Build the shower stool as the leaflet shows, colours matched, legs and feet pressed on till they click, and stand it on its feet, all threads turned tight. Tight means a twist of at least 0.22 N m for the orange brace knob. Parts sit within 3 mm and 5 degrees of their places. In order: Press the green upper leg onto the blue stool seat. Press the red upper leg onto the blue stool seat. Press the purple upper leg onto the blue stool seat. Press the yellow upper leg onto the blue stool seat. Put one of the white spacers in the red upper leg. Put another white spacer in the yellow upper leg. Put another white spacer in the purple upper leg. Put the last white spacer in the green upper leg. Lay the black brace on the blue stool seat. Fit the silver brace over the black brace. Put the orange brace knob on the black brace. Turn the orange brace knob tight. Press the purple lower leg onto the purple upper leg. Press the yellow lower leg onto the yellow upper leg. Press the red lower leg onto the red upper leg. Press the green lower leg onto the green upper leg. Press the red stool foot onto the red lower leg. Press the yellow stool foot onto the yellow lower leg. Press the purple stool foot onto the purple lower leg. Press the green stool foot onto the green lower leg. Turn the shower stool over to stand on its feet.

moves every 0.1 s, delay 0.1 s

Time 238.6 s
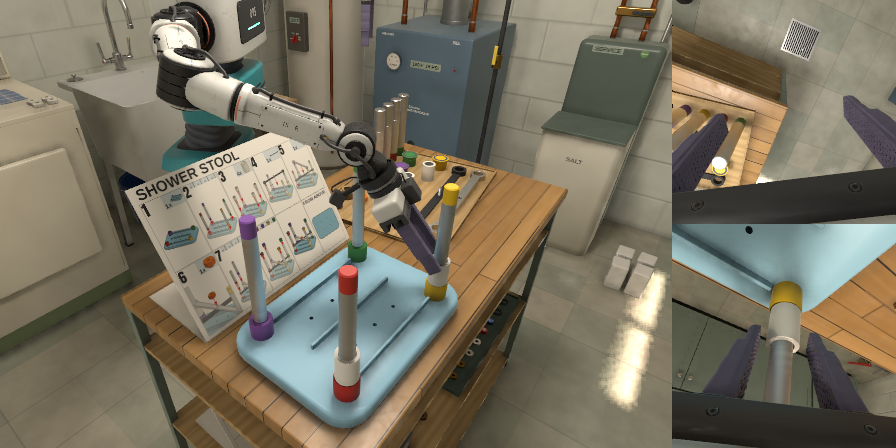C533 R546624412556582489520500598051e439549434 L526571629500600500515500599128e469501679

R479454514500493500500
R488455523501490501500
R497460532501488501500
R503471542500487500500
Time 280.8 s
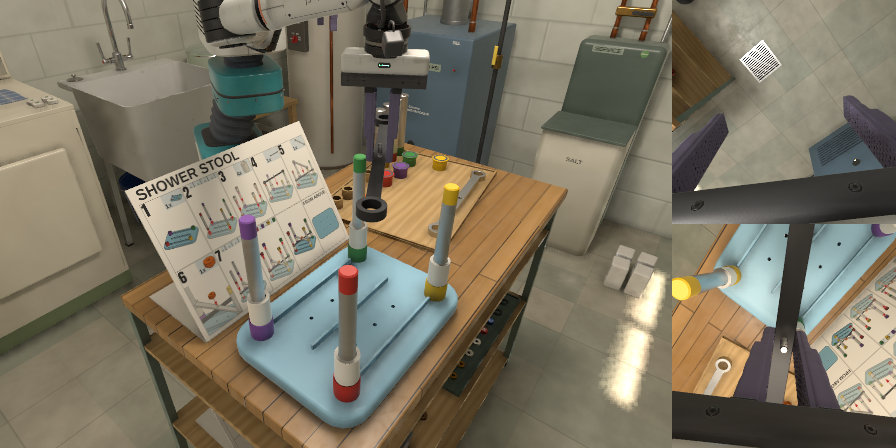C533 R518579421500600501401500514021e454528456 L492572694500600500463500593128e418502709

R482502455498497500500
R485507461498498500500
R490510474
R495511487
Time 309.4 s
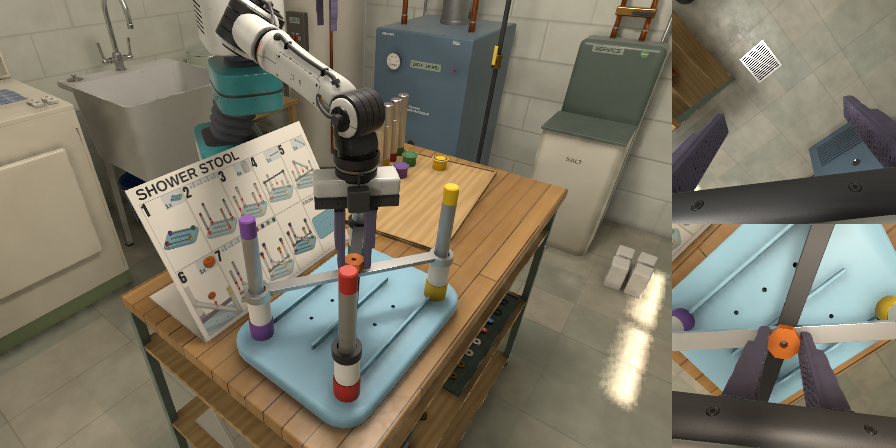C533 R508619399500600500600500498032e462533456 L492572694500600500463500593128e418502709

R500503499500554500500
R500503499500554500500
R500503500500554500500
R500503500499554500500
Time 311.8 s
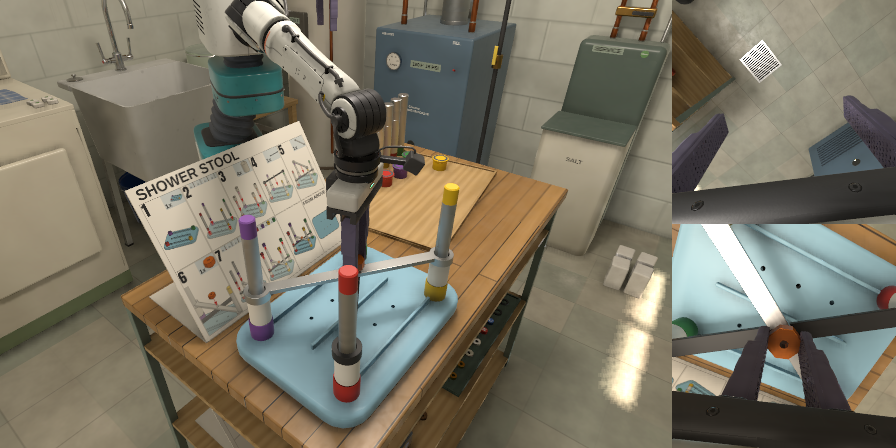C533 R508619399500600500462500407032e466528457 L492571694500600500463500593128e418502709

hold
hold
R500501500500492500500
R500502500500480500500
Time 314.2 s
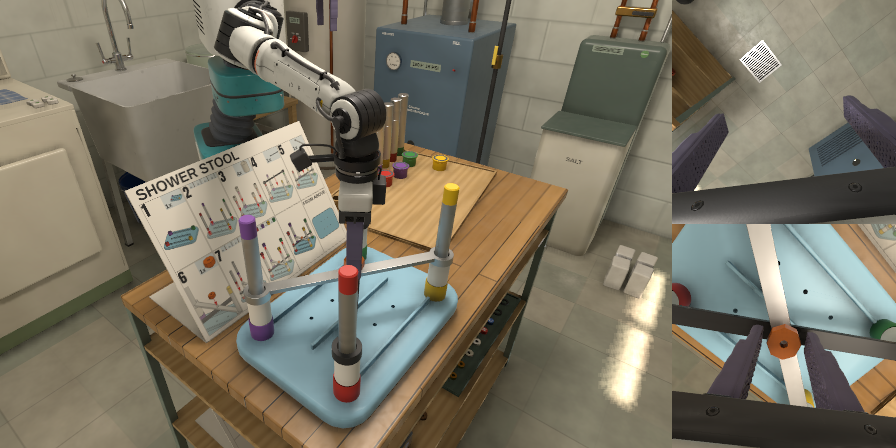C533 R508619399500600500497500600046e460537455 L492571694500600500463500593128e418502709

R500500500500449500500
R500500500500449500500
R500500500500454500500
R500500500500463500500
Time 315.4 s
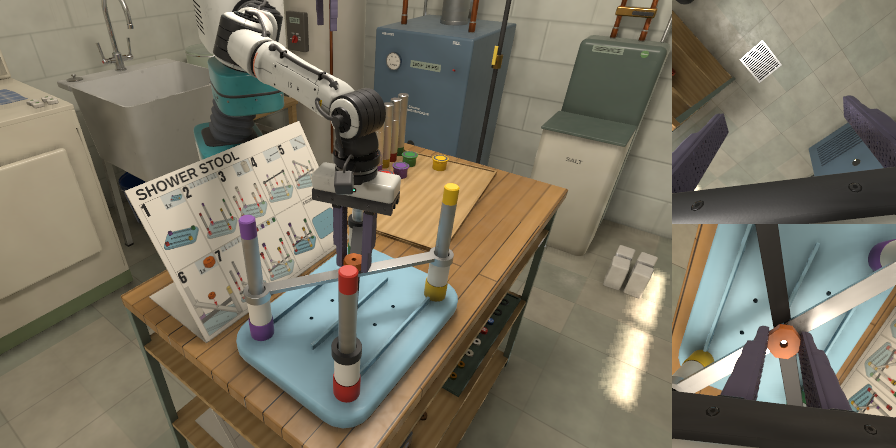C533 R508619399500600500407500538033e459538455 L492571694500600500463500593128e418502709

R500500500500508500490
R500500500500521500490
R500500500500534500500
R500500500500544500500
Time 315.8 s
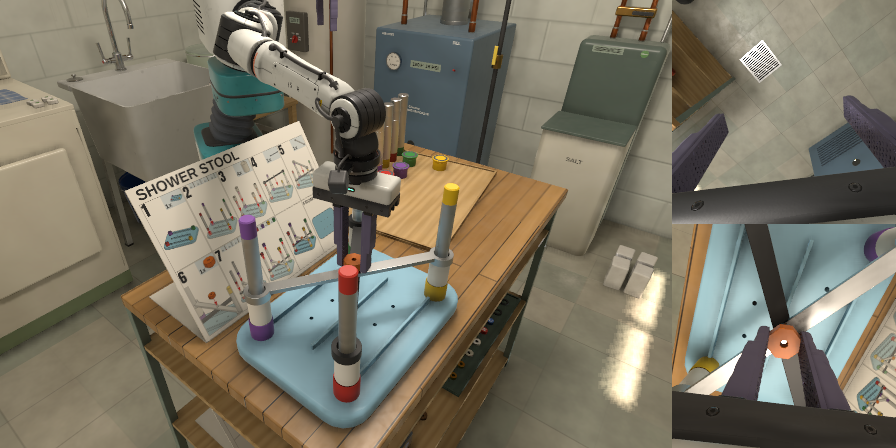C533 R508619399500600500414500551032e459538455 L492571694500600500463500593128e418502709

R500500500500549500500
R500500500500551500500
R500500500500551500500
R501500500500551500500
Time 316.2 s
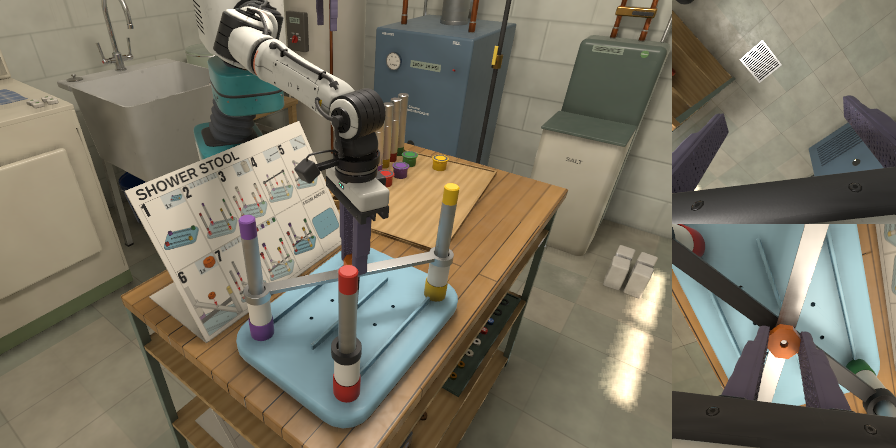C533 R508619399500600500468500595032e460537455 L492571694500600500463500593128e418502709

R501500500500551500500
R500500500500551500500
R500500500500551500500
R500500500500551500500
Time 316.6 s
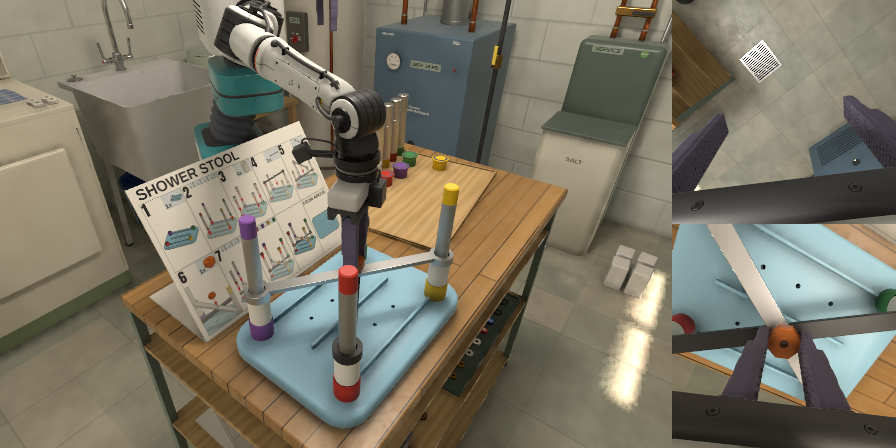C533 R508619399500600500543500590032e461536455 L492571694500600500463500593128e418502709

R500500500500550500500e503494501
R500500500500550500500
R500500500500551500500
R500500500500551500500
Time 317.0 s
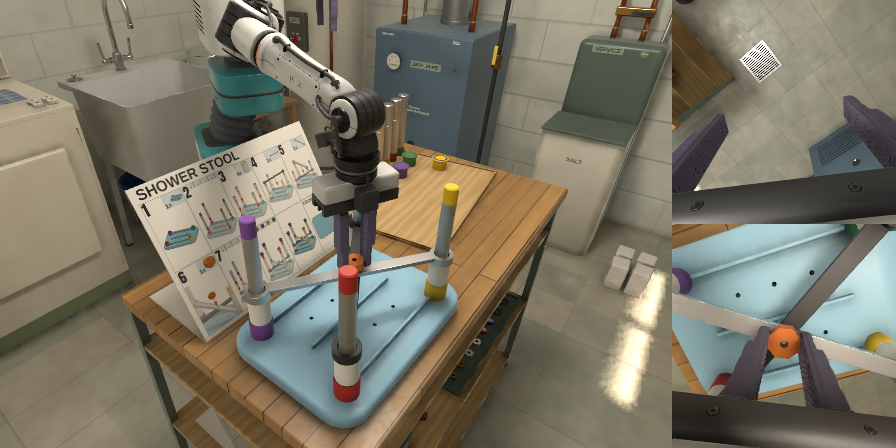C533 R508619399500600500594500535032e462534456 L492572694500600500463500593128e418502709

R500500500500551500500
R500500500500551500500
R500500500500551500500
R500500500500551500500
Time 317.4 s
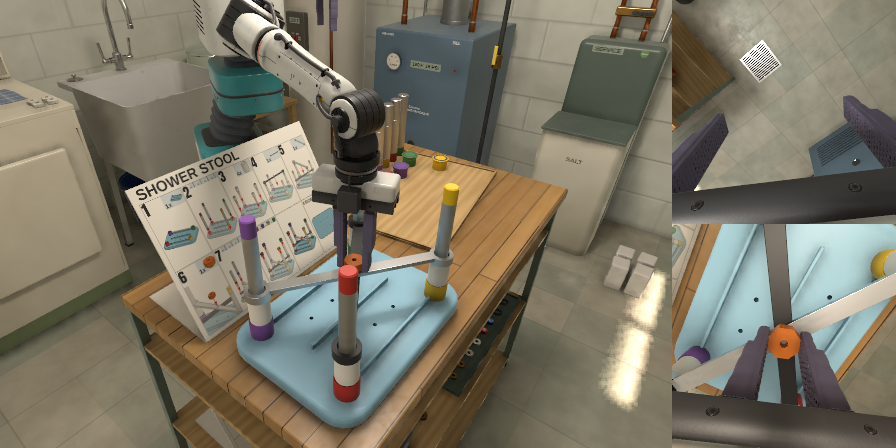C533 R508619399500600500591500459032e462532456 L492571694500600500463500593128e418502709

R500500500500551500500
R500500500500551500500
R500500500500551500500
R500500500500551500500e505494502
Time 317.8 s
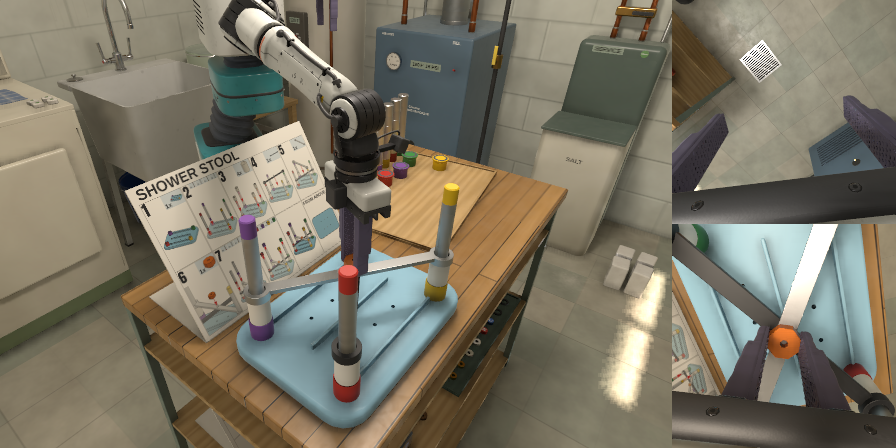C533 R508619399500600500537500407032e464531456 L492571694500600500463500593128e418502709

R500500500500545500500
R500500500500537500500
R500500500500524500500
R500500500500510500500
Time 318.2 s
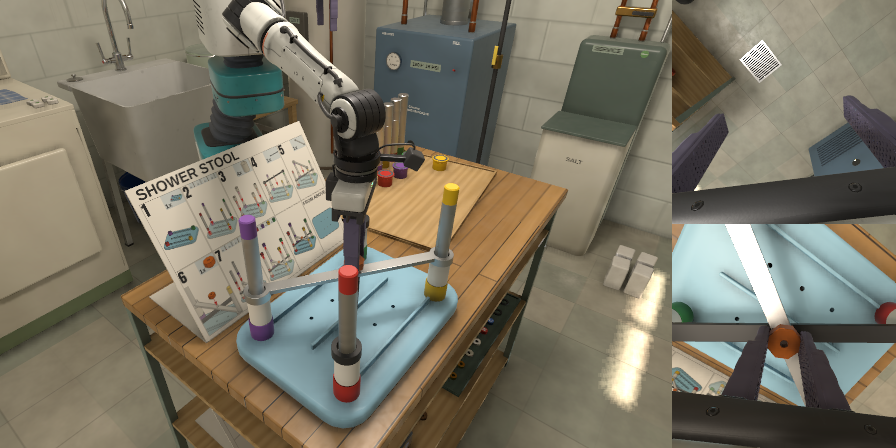C533 R508619399500600500471500404032e465529457 L492572694500600500463500593128e418502709

hold
hold
R500500500500500500514
hold
hold
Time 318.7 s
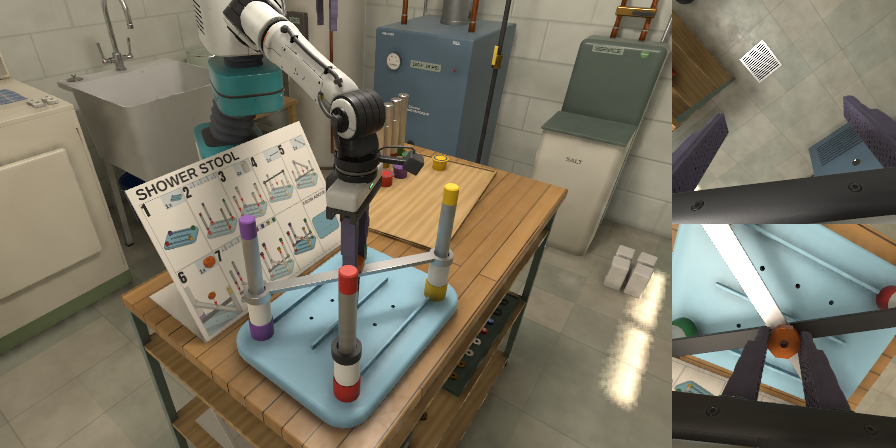C533 R508619399500600500462500407032e466528457 L492571694500600500463500593128e418502709

hold
hold
hold
R500500500500497500500
R500500500500486500500
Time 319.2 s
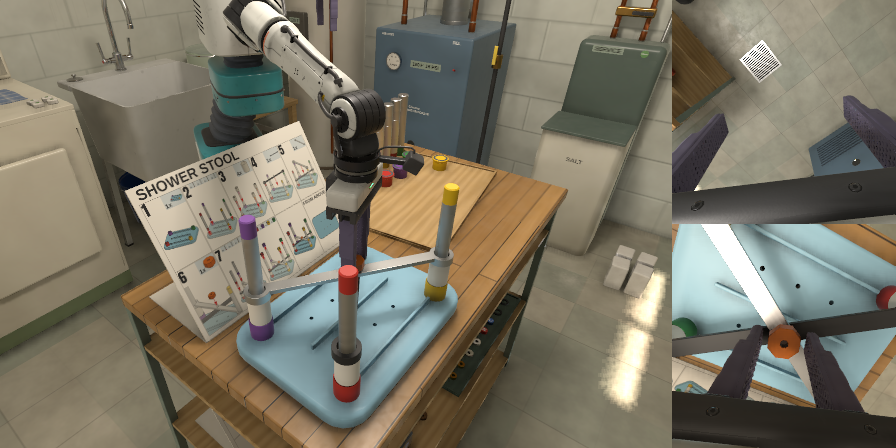C533 R508619399500600500462500407046e466528457 L492571694500600500463500593128e418502709

R500500500500473500500
R500500500500461500500
R500500500500453500500
R500500500500450500500
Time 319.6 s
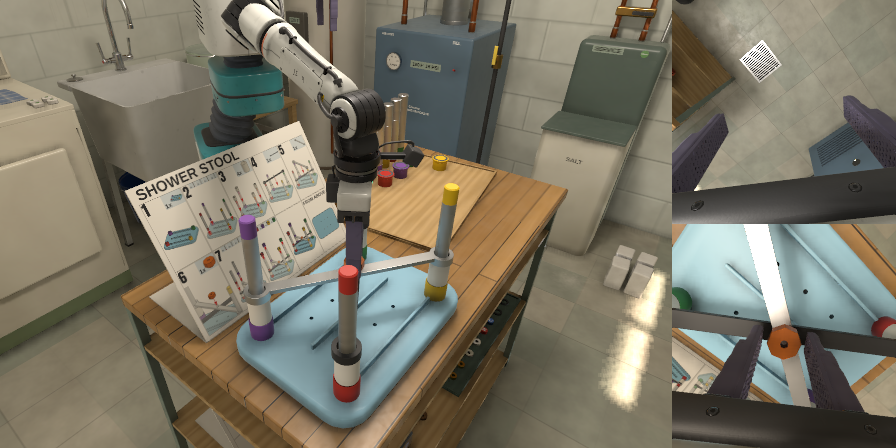C533 R508619399500600500499500400046e465529457 L492571694500600500463500593128e418502709

R500500500500449500500
R499500500500449500500
R499500500500449501500
R500500500500449501500
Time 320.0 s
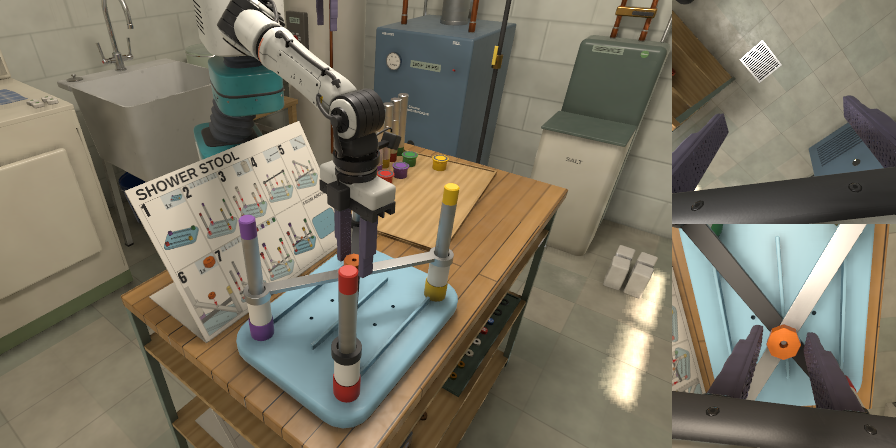C533 R508619399501600500569499428046e463531456 L492571694500600500463500593128e418502709

R501500500500449500500
R500500500500450500500
R500500500500450500500e499501500
R500500500500449500500
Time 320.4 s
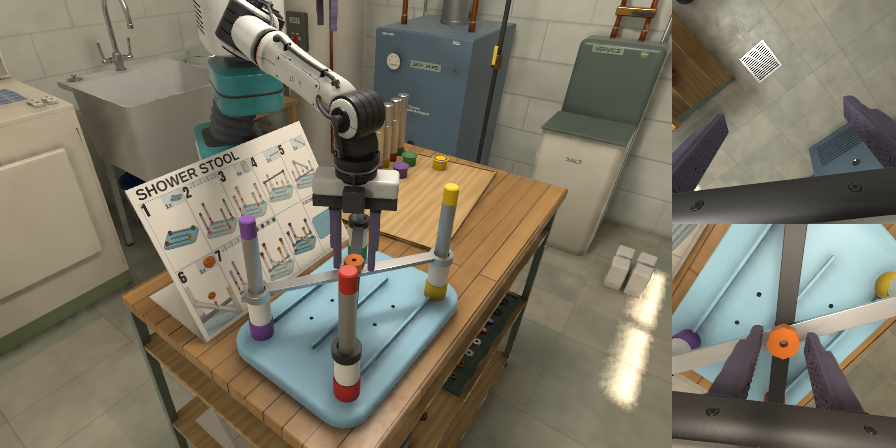C533 R508619399500600500600500496046e461533456 L492571694500600500463500593128e418502709

R500500500500449500500
R500500500500449500500
R500500500500449501500
R500500500500449501500
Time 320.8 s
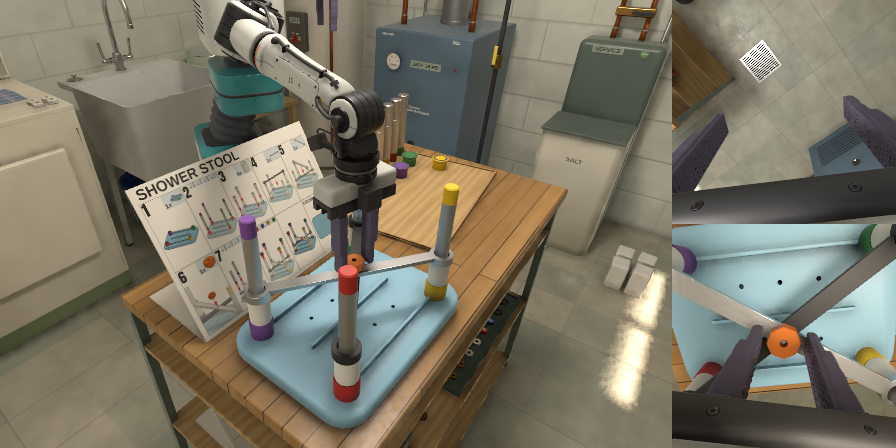C533 R508619399501600500574500567046e461535455 L492571694500600500463500593128e418502709

R501501500500449500500
R500500500500449500500
R499500500500450500500
R500500500500450500500
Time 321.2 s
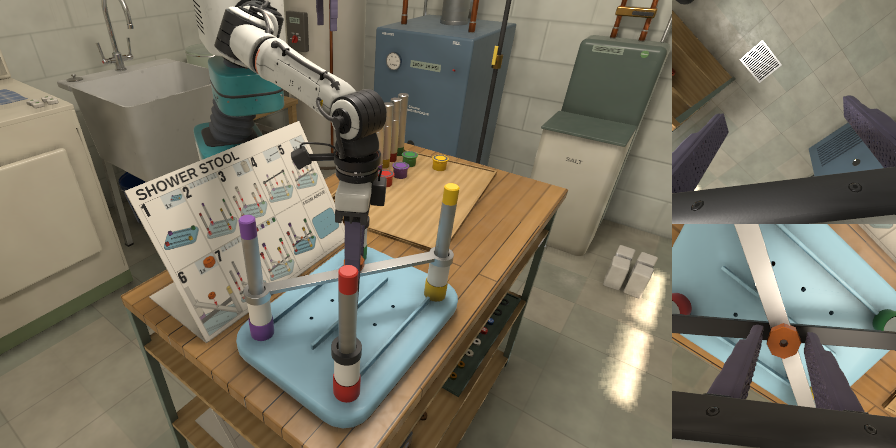C533 R508619399500600500506500600046e460537455 L492572694500600500463500593128e418502709

R500500500500449500500
R500500499500449500500
R500500500500451500500
R500500500500458500500
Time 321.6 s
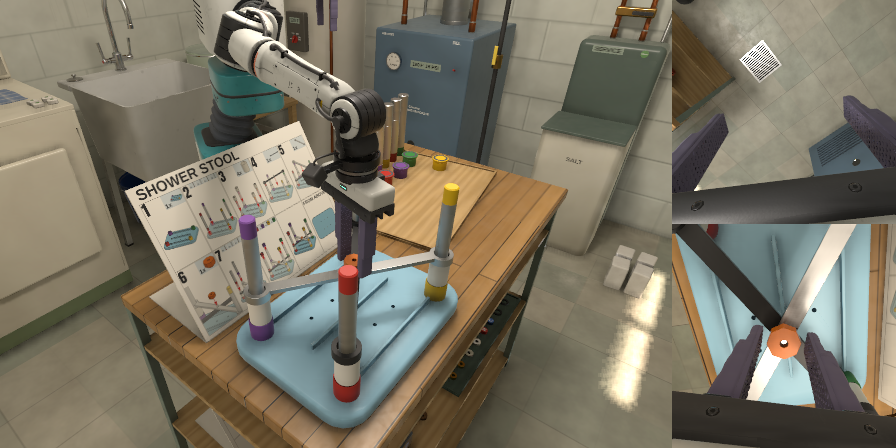C533 R508619399500600500435500576046e460538455 L492572694500600500463500593128e418502709

R500500500500469499500
R500500500500484500500
R500500500500495500500
hold
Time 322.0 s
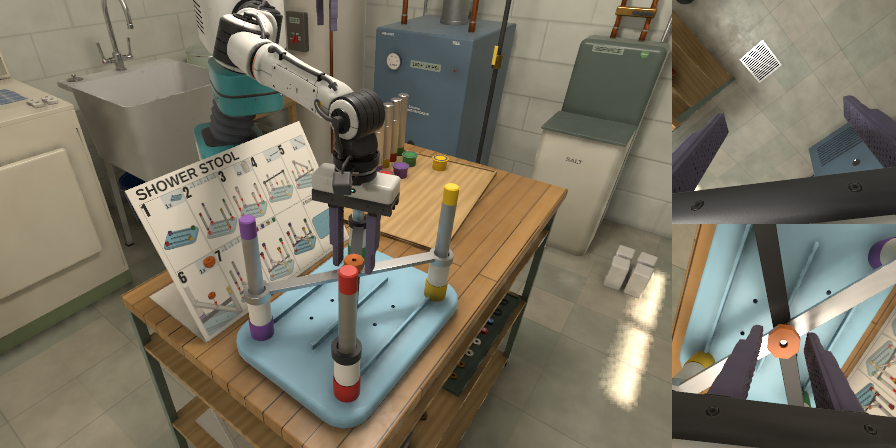C533 R508619399500600500408500538046e459539455 L492571694500600500463500593128e418502709

hold
R500500500500500500460
R500500500500500500460
R500500500500500500460
hold
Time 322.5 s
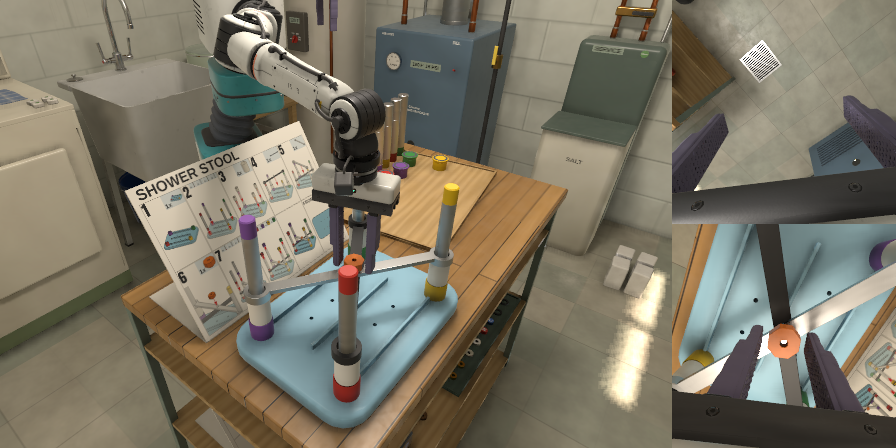C533 R508619399500600500407500538045e459539455 L492571694500600500463500593128e418502709

R500500500500500500466
hold
R500500500500503500500
R500500500500514500500
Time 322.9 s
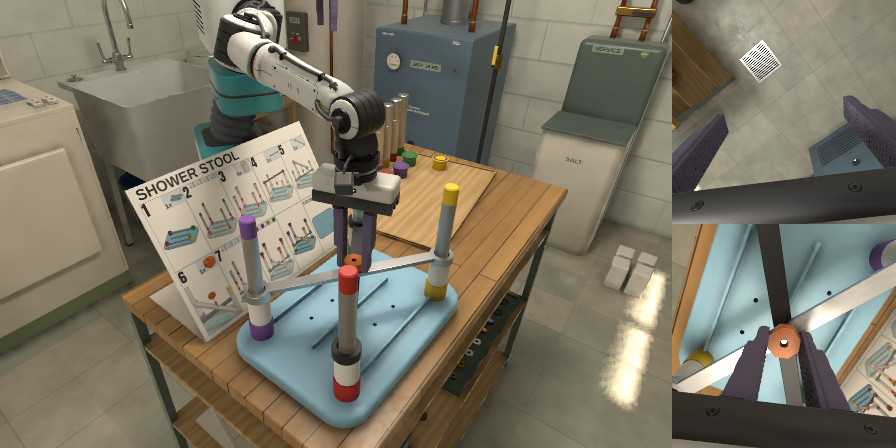C533 R508619399500600500407500538032e459539455 L492571694500600500463500593128e418502709

R500500500500527500500
R500500500500540500500
R500500500500548500500
R500500500500550500500e503494500
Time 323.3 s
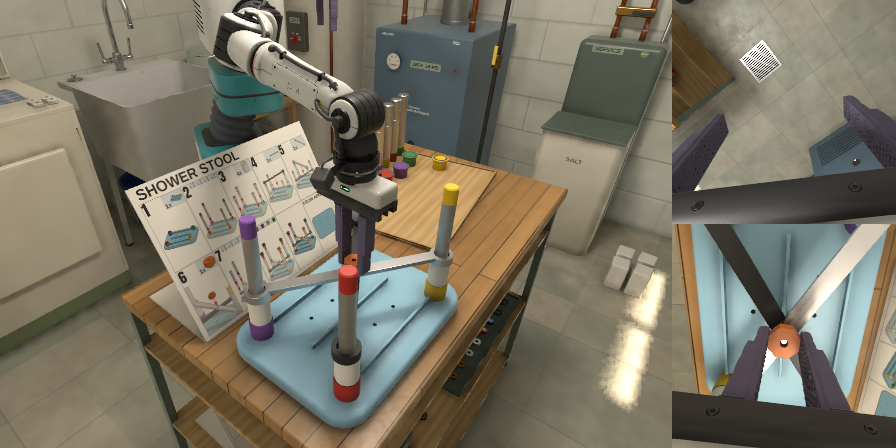C533 R508619399500600500435500576032e459538455 L492572694500600500463500593128e418502709

R500500500500550500500
R500500500500551500500
R500500500500551500500
R500500500500551501500
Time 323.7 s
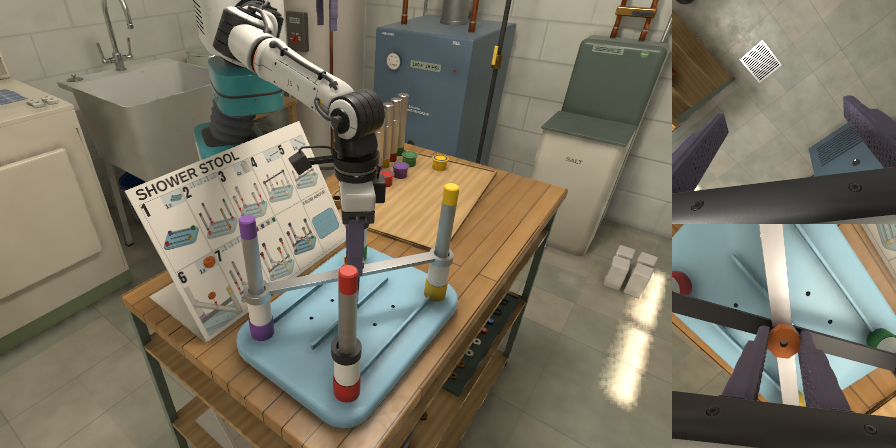C533 R508619399501600500506500600032e460536455 L492572694500600500463500593128e418502709

R500500500500551500500
R500500500500551500500
R500500500500551500500
R500500500500551500500
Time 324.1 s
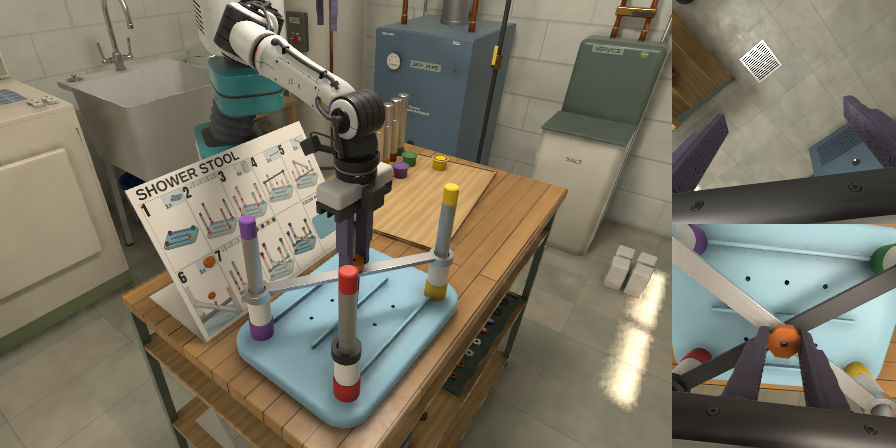C533 R508619399500600500574500567032e461535455 L492571694500600500463500593128e418502709

R500500500500551500500
R500500500500551500500
R500500500500551500500
R500500500500551500500e503494502
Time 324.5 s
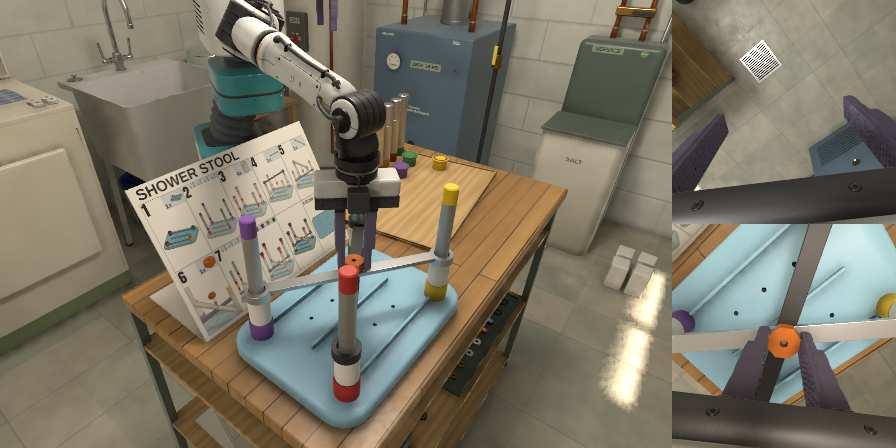C533 R508619399500600500600500497032e462534456 L492571694500600500463500593128e418502709

R500500500500551499500
R500500500500551499500
R500500500500551500500
R500500500500551500500
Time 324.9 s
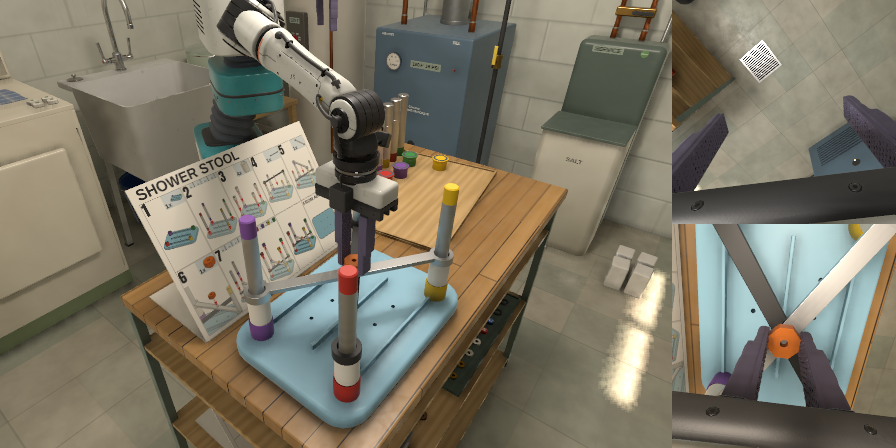C533 R508619399500600500569500428032e463531456 L492571694500600500463500593128e418502709

R501500500500551500500
R500500500500551500500
R500500500500549500500
R500500500500541499500
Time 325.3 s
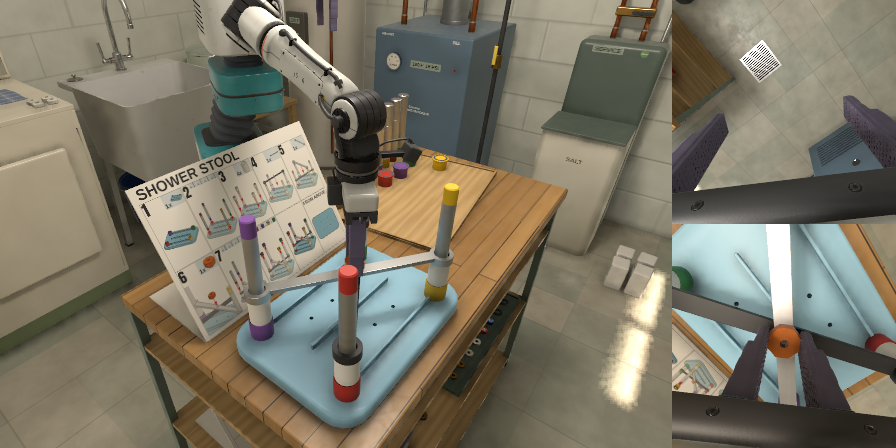C533 R508619399500600500499500400032e465530457 L492572694500600500463500593128e418502709

R500500500500531500500
R500500500500517500500
hold
hold
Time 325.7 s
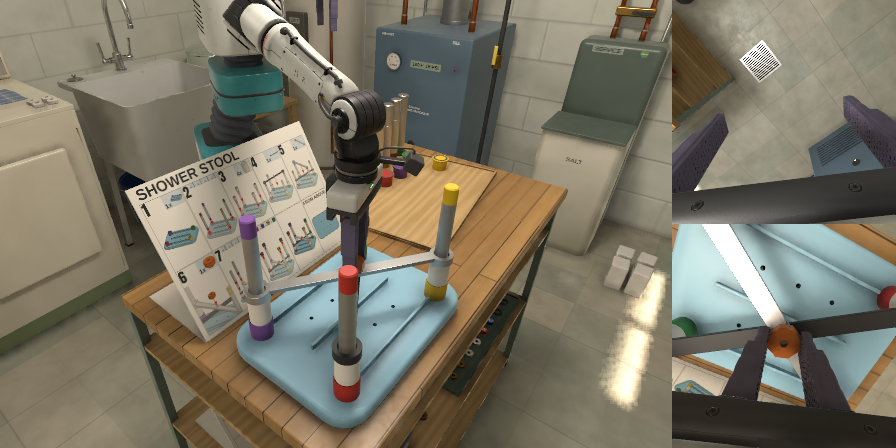C533 R508619399500600500462500407032e465529457 L492572694500600500463500593128e418502709

R500500500500500500514
hold
hold
hold
R500500500500497500500
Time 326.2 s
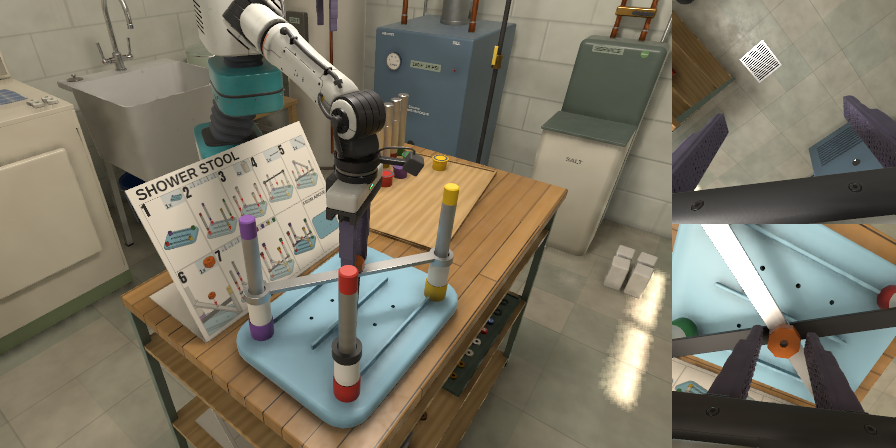C533 R508619399500600500462500407046e465529457 L492571694500600500463500593128e418502709

R500500500500486500500
R500500500500473500500e500500500
R500500500500461500500
R500500500500453500500
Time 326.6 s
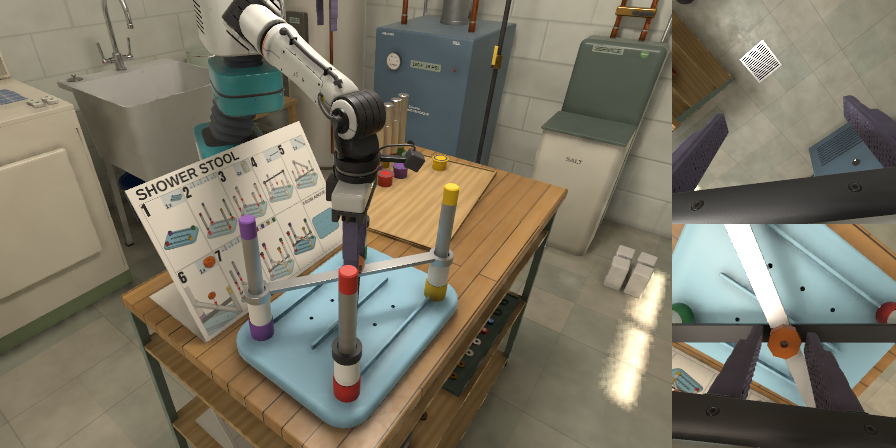C533 R508619399500600500483500402046e465529457 L492571694500600500463500593128e418502709

R500500500500450500500
R500500500500449500500
R500500500500449500500
R500500500500449500500
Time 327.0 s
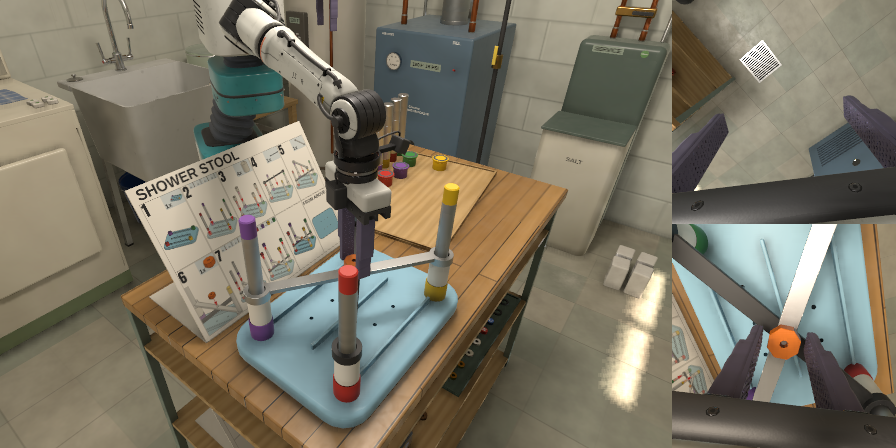C533 R508619399500600500553500416046e464531456 L492571694500600500463500593128e418502709

R499500500500449500500
R499500500500449500500
R500500500500449500500
R500500500500450500500
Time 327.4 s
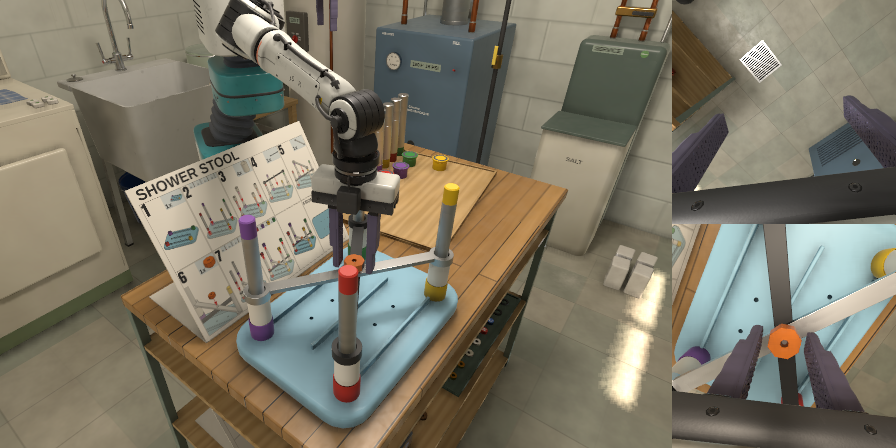C533 R508619399501600500597499477046e462533456 L492571694500600500463500593128e418502709

R500500500500450501500
R500500500500449501500
R501500500500449500500
R500500500500449500500
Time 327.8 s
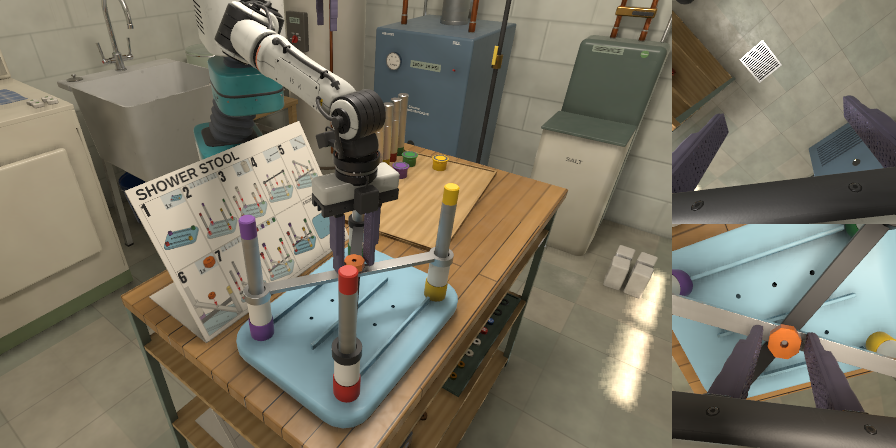C533 R508619399500600500586500551046e461535455 L492571694500600500463500593128e418502709

R500500500500449500500
R500500500500449500500
R500500500500449500500
R500500500500449500500e500501500
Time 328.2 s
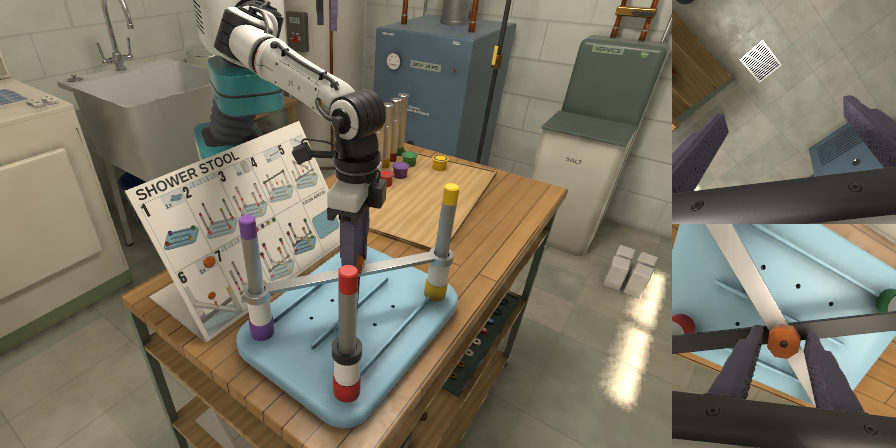C533 R508619399500600500525500597046e460537455 L492571694500600500463500593128e418502709

R500500500500450500500
R500500500500450500500
R500500500500449500500
R500500499500451500500
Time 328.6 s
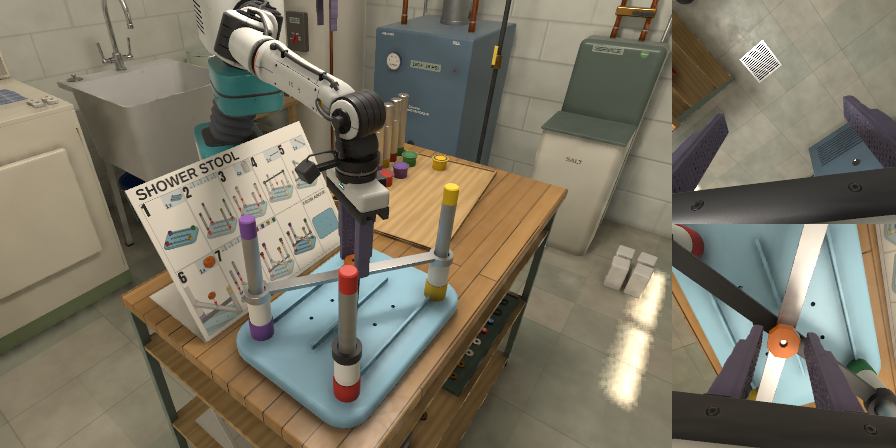C533 R508619399500600500451500587046e460538455 L492572694500600500463500593128e418502709

R500500500500458500500
R500500500500469500500
R500500500500484499500
R500500500500495500500
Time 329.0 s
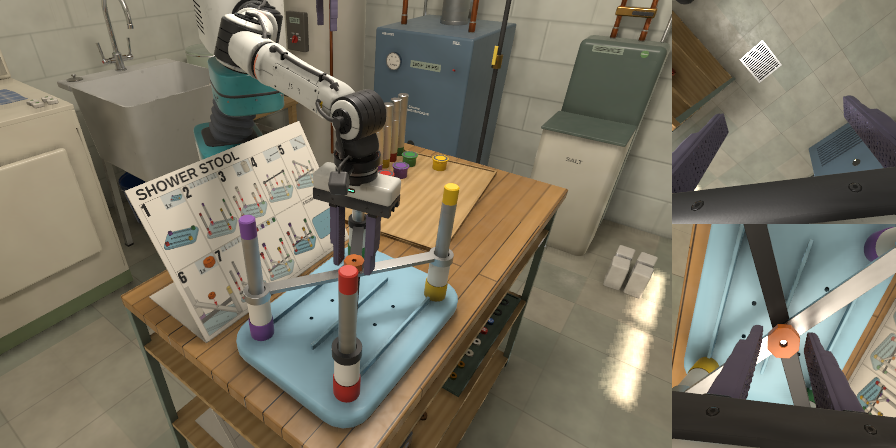C533 R508619399500600500409500542046e460539455 L492571694500600500463500593128e418502709

hold
R501500500
R500500499499500500460
R500500500500500499460
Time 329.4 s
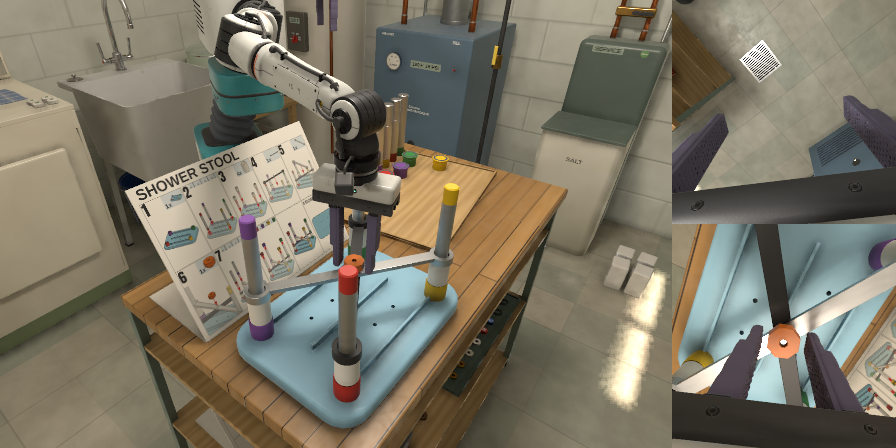C533 R508619399500600500407500538046e460539455 L492572694500600500463500593128e418502709

R500500500500500500460
R500500500500500500500
R500500500500500500460
R500500500500500500490
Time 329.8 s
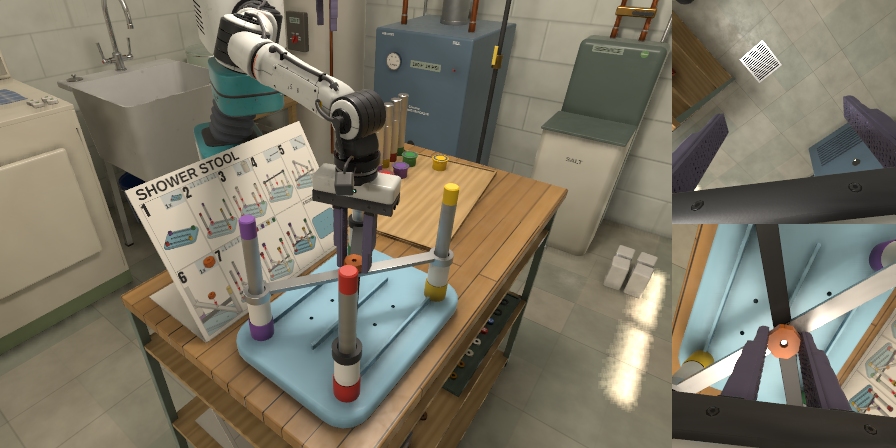C533 R508619399500600500407500538033e459539455 L492571694500600500463500593128e418502709

R500500500500503500490
R500500500500514500490
R500500500500527500500
R500500500500540500500
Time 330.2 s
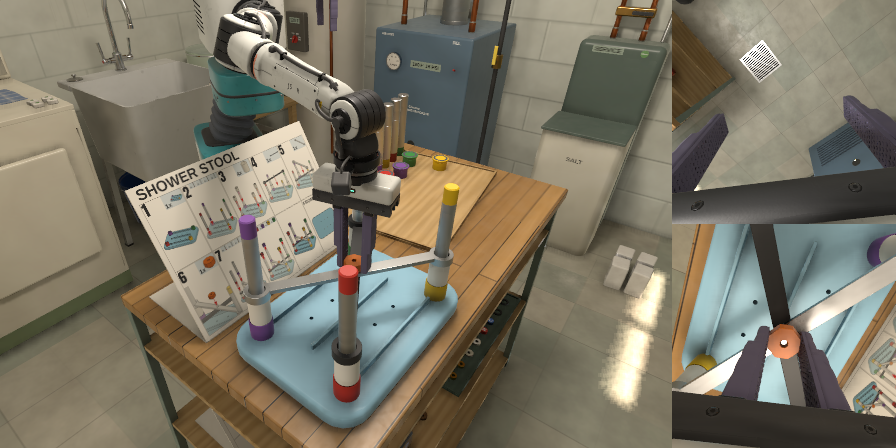C533 R508619399500600500411500546032e459539455 L492571694500600500463500593128e418502709

R500500500500548500500
R500500500500550500500
R500500500500550500500
R500500500500551500500e502494501
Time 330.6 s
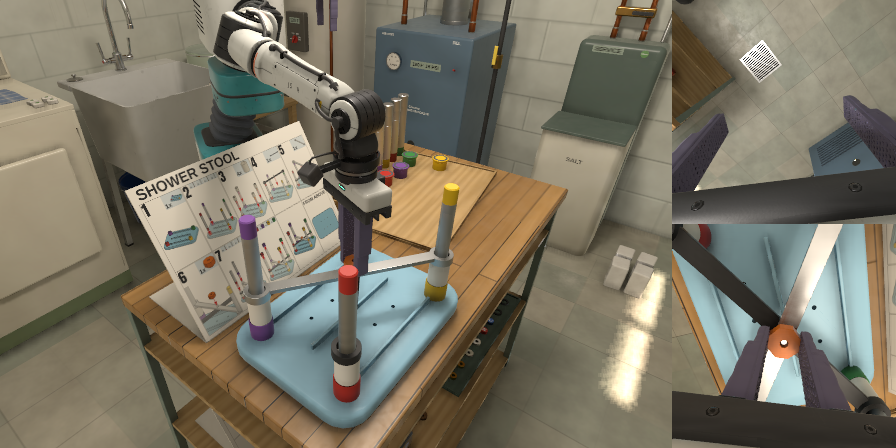C533 R508619399500600500459500591032e460538455 L492571694500600500463500593128e418502709

R501500500500551500500
R501500500500551500500
R500500500500551500500
R500500500500551500500
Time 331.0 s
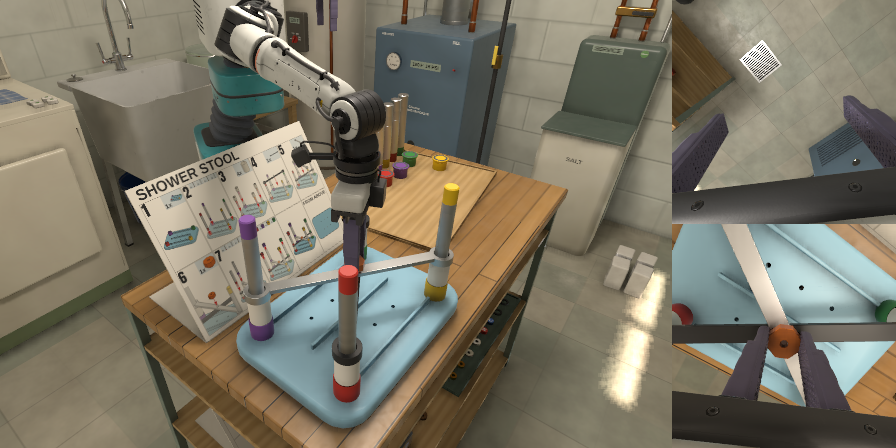C533 R508619399500600500534500594032e461536455 L492572694500600500463500593128e418502709

R500500500500551500500
R500500500500551500500
R500500500500551500500
R500500500500551500500
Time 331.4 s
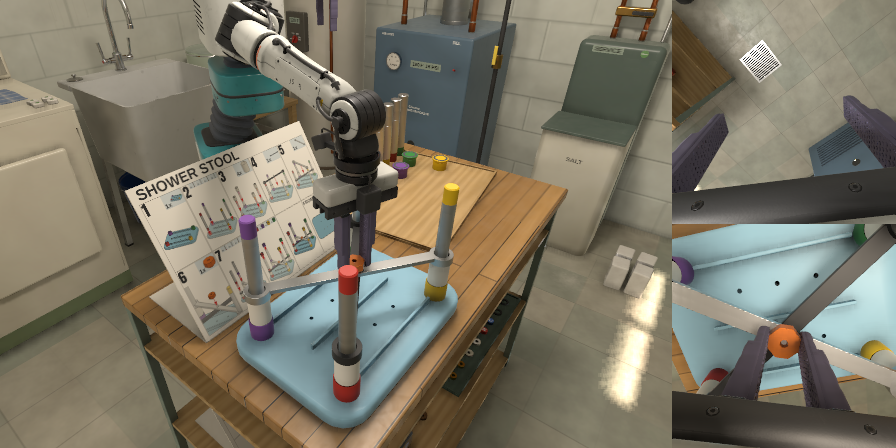C533 R508619399500600500590500543032e461535456 L492571694500600500463500593128e418502709

R500500500500551500500
R500500500500551500500
R500500500500551500500e504493502
R500500500500551500500
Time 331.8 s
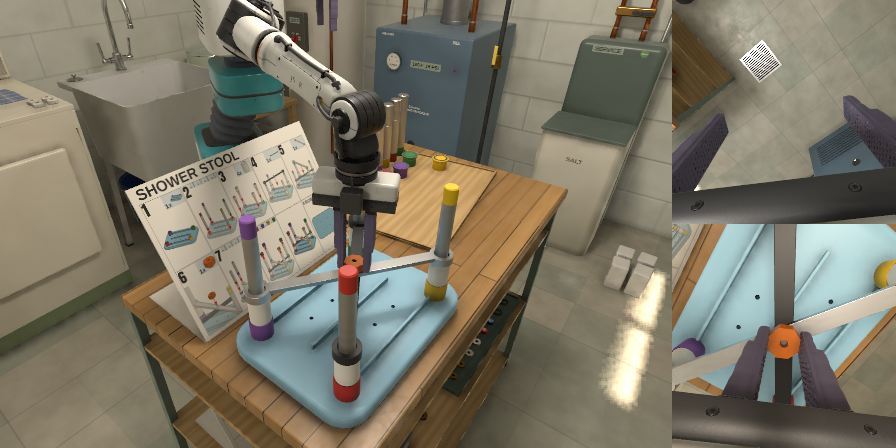C533 R508619399500600500595500468032e462533456 L492571694500600500463500593128e418502709

R500500500500551500500
R500500500500551500500
R500500500500551500500
R500500500500551500500
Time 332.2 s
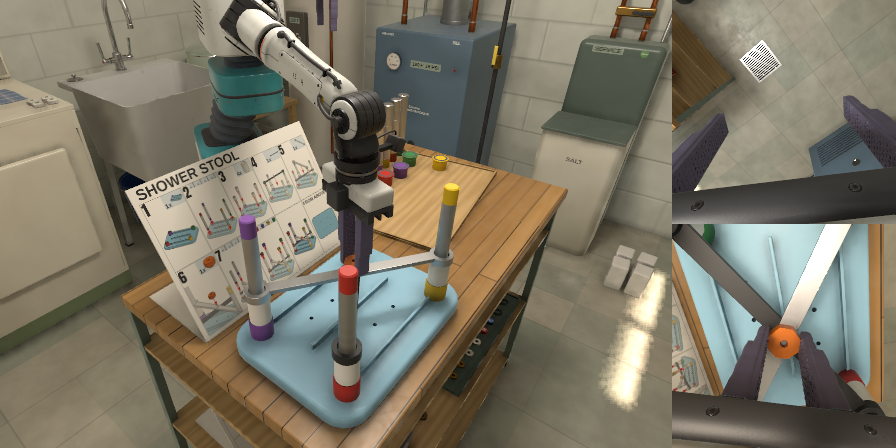C533 R508619399500600500545500411032e464531456 L492571694500600500463500593128e418502709

R500500500500549500500
R500500500500541500500
R500500500500531500500
R500500500500517500500
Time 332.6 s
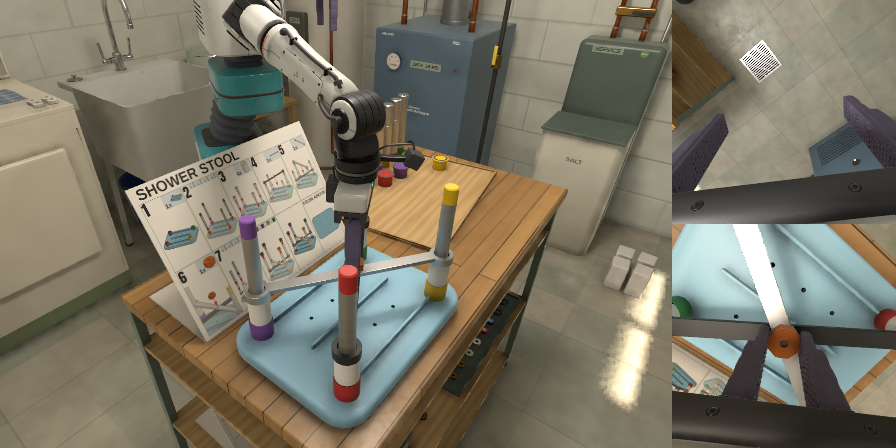C533 R508619399500600500476500403032e465529457 L492571694500600500463500593128e418502709

hold
hold
R500500500500500500514
hold
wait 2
